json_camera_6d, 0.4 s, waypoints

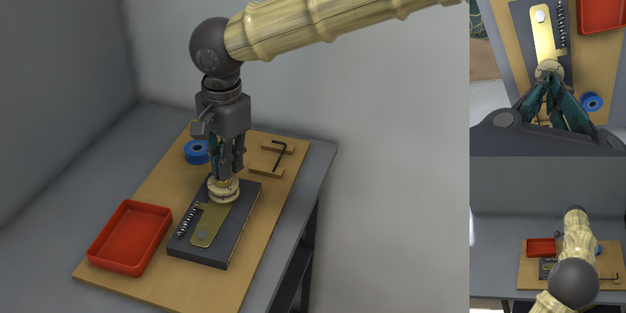R -13 15 843, 5 76 64, -69 -44 57, 8. Camera 660, -5 -77 -64
{"arm": {"position": [-0.013, 0.015, 0.843], "rotation": [-0.721, 0.473, -0.507, -0.691, -0.441, 0.572], "gripper": 0.008}}

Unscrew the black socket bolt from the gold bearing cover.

{"arm": {"position": [-0.024, 0.015, 0.846], "rotation": [0.117, 0.635, -0.764, -0.992, 0.109, -0.061], "gripper": 0.000}}
